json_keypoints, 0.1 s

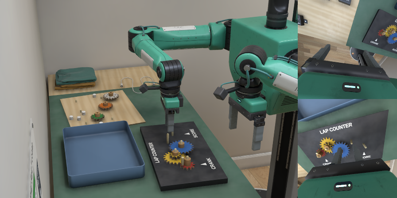R 483 45 905, 1 0 -100, -20 -98 0, 36. L 419 426 1058, 0 0 -100, 0 -100 0, 110. Base. Camera 982 1292 1630, -29 -86 -42, -95 33 -1
{"right": {"points": [482.5, 44.6, 1025.0, 488.8, 72.6, 905.2, 477.7, 17.4, 904.9]}, "left": {"points": [419.4, 426.1, 1177.7, 419.2, 360.8, 1057.9, 419.1, 490.8, 1057.6]}, "base": [0.0, 0.0, 0.000]}

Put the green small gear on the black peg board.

{"right": {"points": [510.8, -3.0, 1025.1, 516.5, 25.3, 905.2, 506.3, -30.6, 905.0]}, "left": {"points": [419.7, 425.3, 1177.9, 419.5, 360.2, 1057.9, 419.5, 490.2, 1057.8]}}
